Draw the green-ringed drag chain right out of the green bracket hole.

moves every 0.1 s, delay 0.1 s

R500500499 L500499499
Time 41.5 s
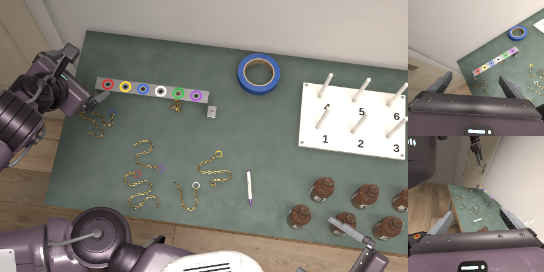C570 R555757287424523561550459576110e589760174 L440735370521577560573528438110e384707273

R498499502
R496498507499502500500
R493498516497504500500e504511515
R488497526495506501460e497532535
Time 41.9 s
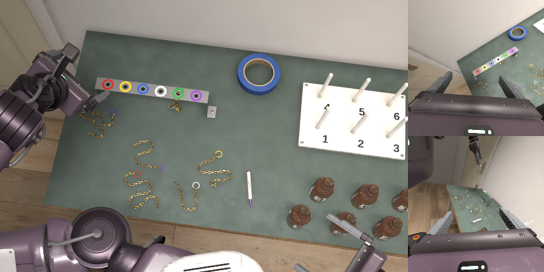C570 R554756290426524563551460576110e590761175 L440735370521577560573528438110e384707273

R483496535494508501460e494541551
R479495541494509500460e503529554
R477496543493509500460e511516552
R476499542492510501467e510511553
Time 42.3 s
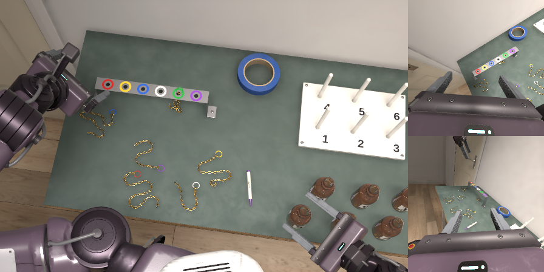C570 R547755304432528568559466573067e591774195 L440735370521577560573528438110e384707273

R475500542492511501500e504511555
R474502541492511501500e496510557
R473504539492511501500e490508555
R472506538492511501500e484506552
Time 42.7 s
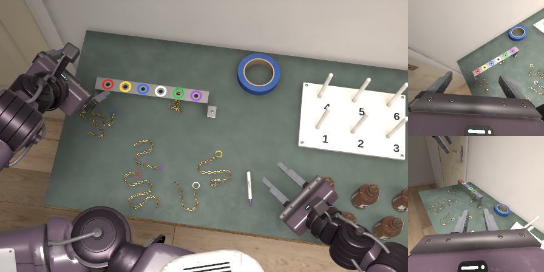C570 R535755326444537574572477566034e593779220 L440735370521577560573528438110e384707273

R471508537492511501500e479504549
R470510536492512501500e475502544
R469512534491512501500e472501538
R468513532491511501500e471499533
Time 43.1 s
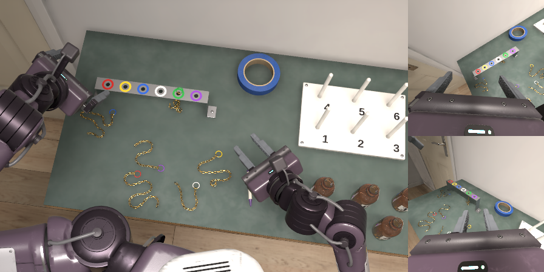C570 R521759343456545577582486555034e584781242 L440735370521577560573528438110e384707273

R467515531492511501500e475497529
R466518530492511502500e480494528
R466520528492511502500e484489529
R466520526492511501500e485485530
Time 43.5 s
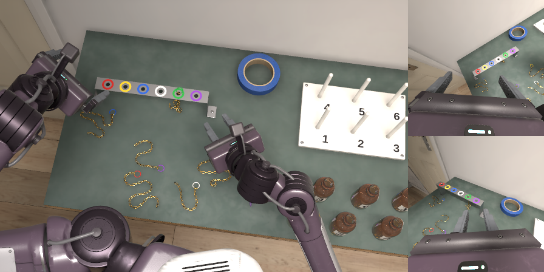C570 R508765356466554577589493544034e573779256 L440735370521577560573528438110e384707273

R468520523493510501500e484484529
R472519519494509501500
R479515514495507501500
R487509508497504501500
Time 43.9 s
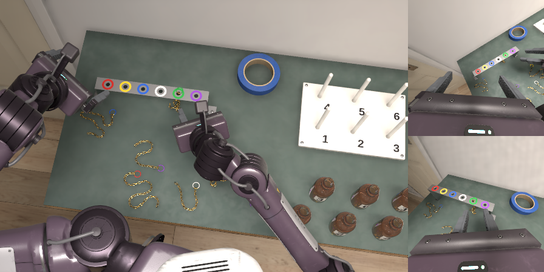C570 R494774367477562575595498531034e566772269 L440735370521577560573528438110e384707273

R494505503499502501500 L501499498
hold
hold
hold
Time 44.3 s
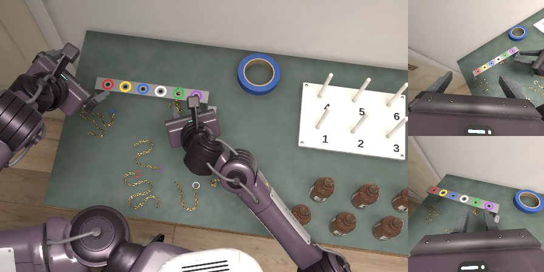C570 R490777370479564574596500527034e563770272 L440735370521577560573528438110e384707273

hold
hold
hold
R500499498
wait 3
Re500497504
Re505491509
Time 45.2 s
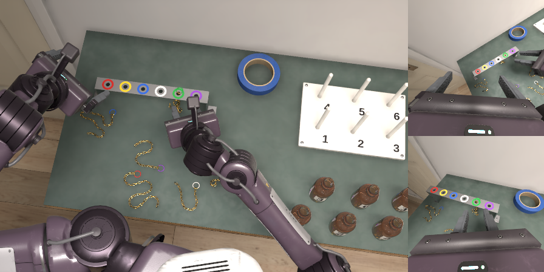C570 R490777369479564574596500527034e563770272 L440735370522577560573528438110e384707273

Re510485513
Re511482514
Re510481515
R500499500e507483513
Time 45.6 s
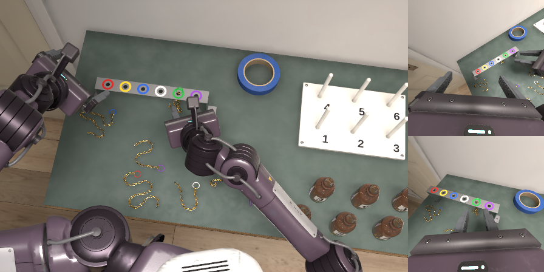C570 R490777370479564574596500527034e568765276 L440735370522577560573528438110e384707273

R499501505499500500500e501488509
R497504512
R495507519
R495509524
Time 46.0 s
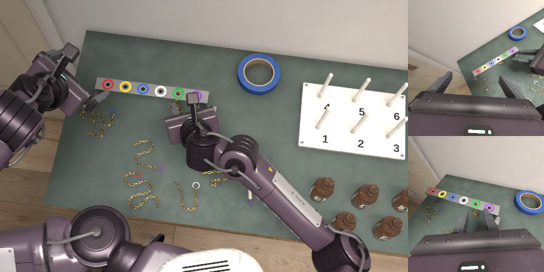C570 R489778373479564574596500527034e569759281 L440735370521577560573528438110e384707273

R495508526
R496508523
R497508515
R499507508
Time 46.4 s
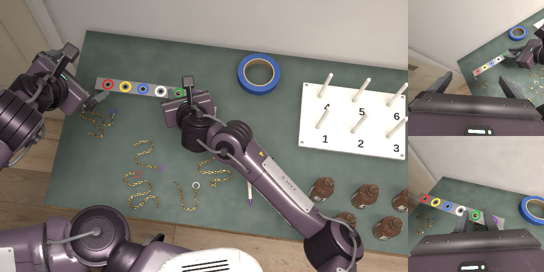C570 R487783384480565573596500527034e564754285 L440735370521577560573528438110e384707273

R500507502
R500505499
hold
hold
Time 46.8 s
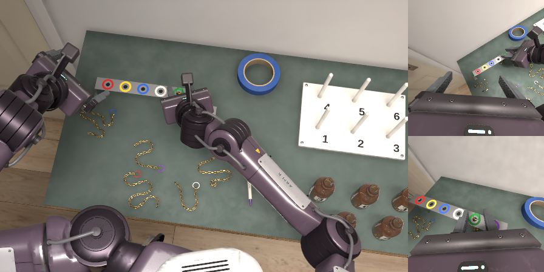C570 R486785386479564574596500527034e563753286 L440735370521577560573528438110e384707272

hold
R500502499500500500497
hold
hold
hold
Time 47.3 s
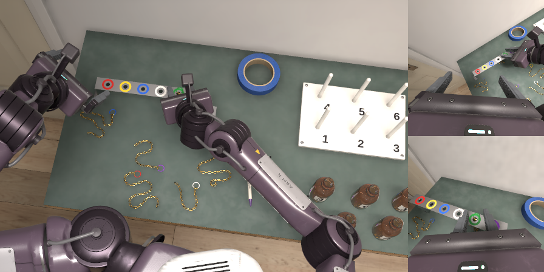C570 R486785386479564574596500527034e564753286 L440735370522577560573528438110e384707273

R500502499499500500497
hold
R500502499500500500497
hold
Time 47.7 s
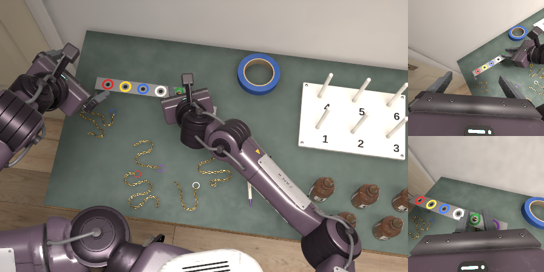C570 R487785386480564574596500527029e563753286 L440735370522577560573528438110e384707273

R500502499499500500497
hold
R500502499500500500497
hold
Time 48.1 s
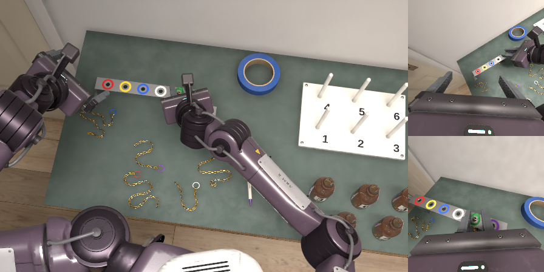C570 R487785386480564574596500526023e563753286 L440735370522577560573528438110e384707273

R500502499499500500497
hold
R500502499500500500497
hold
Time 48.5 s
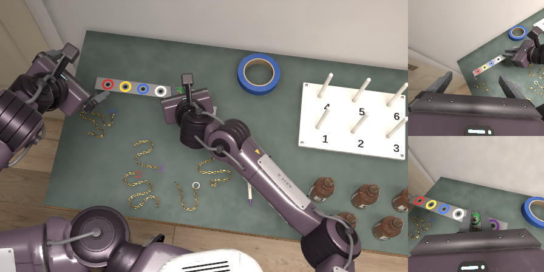C570 R487785386480564574597500526018e563753286 L440735370521577560573528438110e384707273

hold
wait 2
R499497497
R499490496
R498479495501499501500
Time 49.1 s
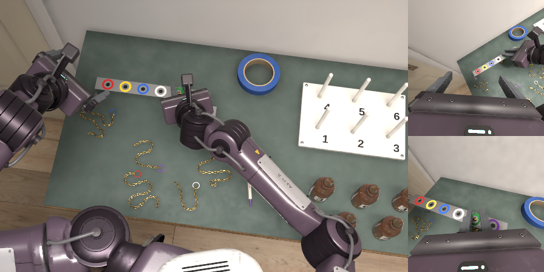C570 R486785386480564574597500526017e563753286 L440735370522577560573528438110e384707273

R499470494
R500462495501500501500
R500456498502500500500e497484509
R500452499503500500500e499473514
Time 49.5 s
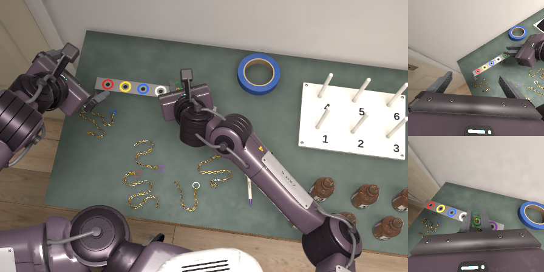C570 R486773385479563575596501527017e564752287 L440735370521577560573528438110e384707272

R500451499e500468515
R500450498502500501500e500461515
R500449498502500501500e500456514
R501450498502500501500e497455510
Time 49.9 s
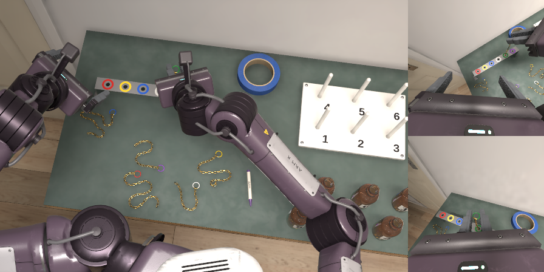C570 R486755385478560577596500527017e564738293 L440735370522577560573528438110e384707273

R500451499502500501500e498455508
R500454499502500500500e497454505
R501459498502500500500e498459502
R501470498e498470500
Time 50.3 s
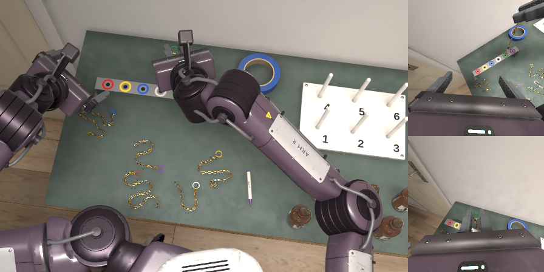C570 R486733385478557579596500527017e564718296 L440735370521577560573528438110e384707273

R501481498e497481500
R500491498e497490500
R500497499
hold
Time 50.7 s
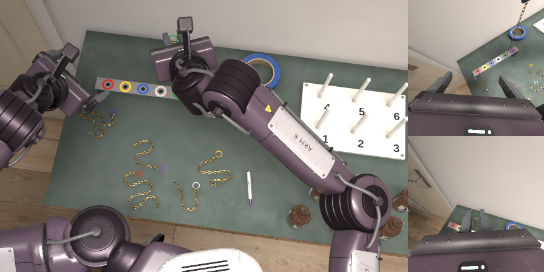C570 R486722385478556580596500527017e564709296 L440735370522577560573528438110e384707273

hold
hold
hold
hold
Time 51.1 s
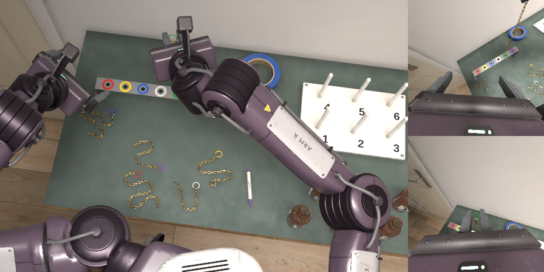C570 R486722385478556580596500527017e564709296 L440735370522577560573528438110e384707273

hold
hold
hold
R501499498
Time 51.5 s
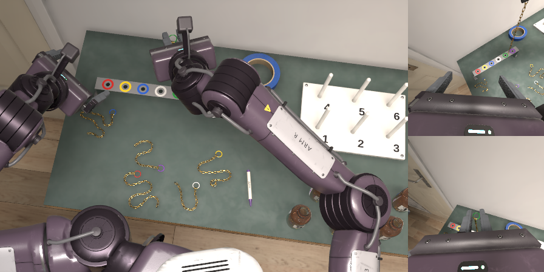C570 R486722385478556580596500527017e564709296 L440735370522577560573528438110e384707273

R500499497
R499499495
R498499493
R497499490e499496500
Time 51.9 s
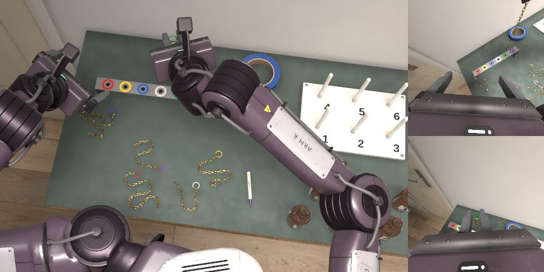C570 R486722384478556580596500527017e564709296 L440735370522577560573528438110e384707273

R495502487499499500500e501492499
R494507484e501494500
R494516483499499499500e503495499
R493526483498499499500e503500499
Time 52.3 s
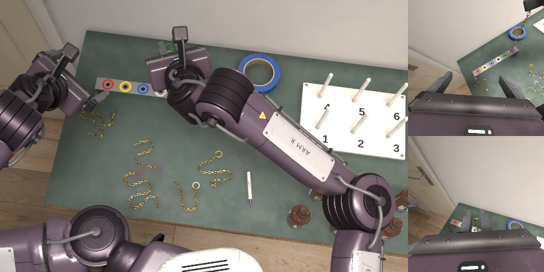C570 R483723379477557579596500528017e565707296 L440735370522577560573528438110e384707272

R493534483498498500500e504513501
R494542484498498499500e504520501
R495545486498498499500
R496545488498498499500
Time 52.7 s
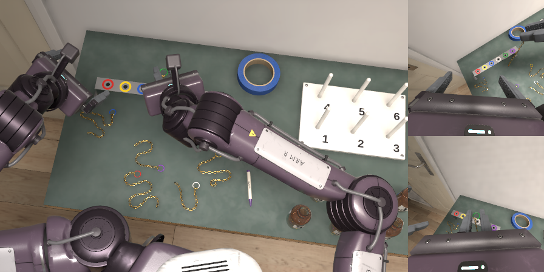C570 R480738373476559577595500530017e567711296 L440735370522577560573528438110e384707273

R497546491498498499500
R499545495498499500500e503524498
R501545495498499500500e504525497
R502545493498498499500e506521497
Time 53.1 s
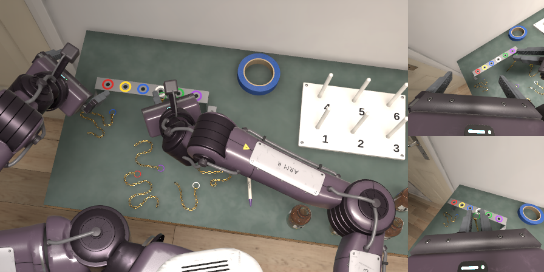C570 R479759369475562574595500532017e569721295 L440735370522577560573528438110e384707273

R505545489498498499500
R508545485498498500500
R509545481498498500500
R510545479
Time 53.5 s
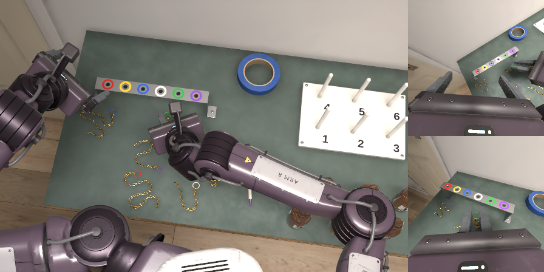C570 R480777366474564572594500534017e573729293 L440735370522577560573528438110e384707273

R511543479499499500500
R511539479498498499500
R510532481
R508524484499499500500
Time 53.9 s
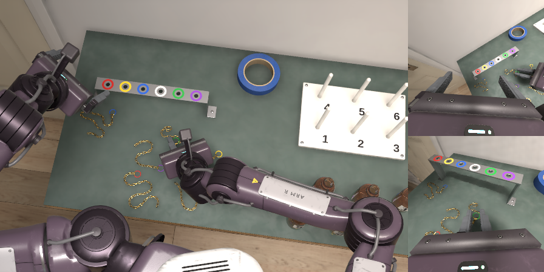C570 R485799356472567569593500537017e579734290 L440735370522577560573528438110e384707273

R505515488
R504508493
hold
hold
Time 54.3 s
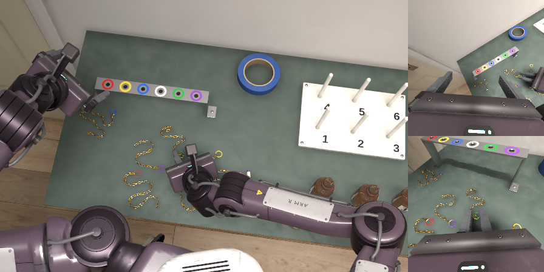C570 R487807352472567568593501538017e581736289 L440735370522577560573528438110e384707273

hold
R500499499500500500517
hold
hold
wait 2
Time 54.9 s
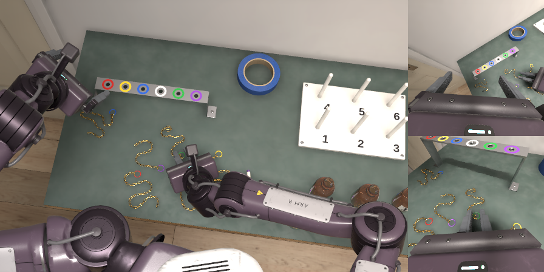C570 R488807351472567568593501538020e581736288 L440735370522577560573528438110e384707273

hold
R501496498
R501491497
R502482494500500500540
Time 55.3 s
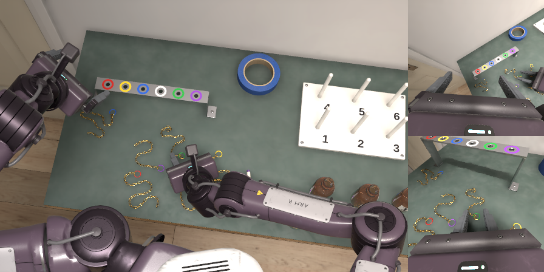C570 R488807351472567568593501538034e581736288 L440735370522577560573528438110e384707273

R505472489500500500540
R508465483500500500540
R510461477500500499540
R511461475500500499537
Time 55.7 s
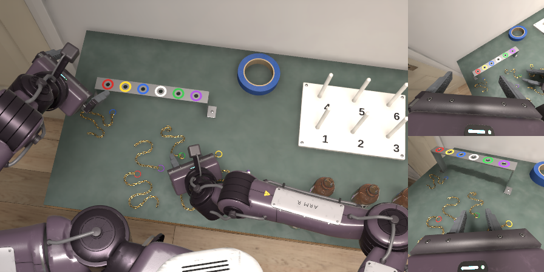C570 R489797348472567568593501538044e586733287 L440735370522577560573528438110e384707273

R510465476
R508473481
R506483487
R503491492
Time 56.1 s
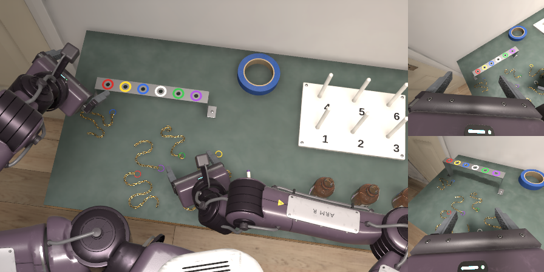C570 R493780337472567568592500538088e590732285 L440735370522577560573528438110e384707273

hold
R500499498
hold
hold
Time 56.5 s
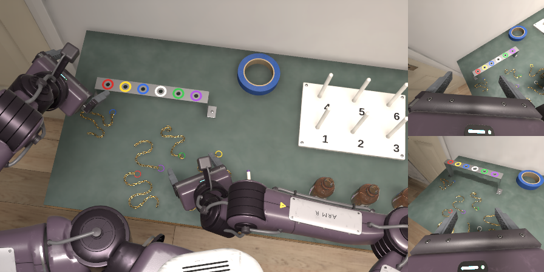C570 R494778335472568568593500538088e590731285 L440735370522577560573528438110e384707273

hold
hold
hold
hold
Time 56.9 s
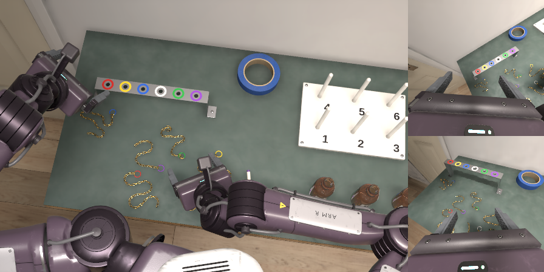C570 R494778335472568568593500538088e590731285 L440735370522577560573528438110e384707273

hold
hold
hold
hold
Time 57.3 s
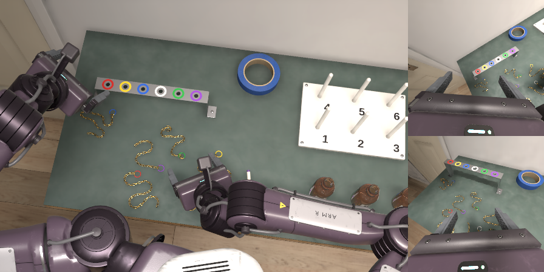C570 R494778335472568568593500538088e590731285 L440735370522577560573528438110e384707273

done
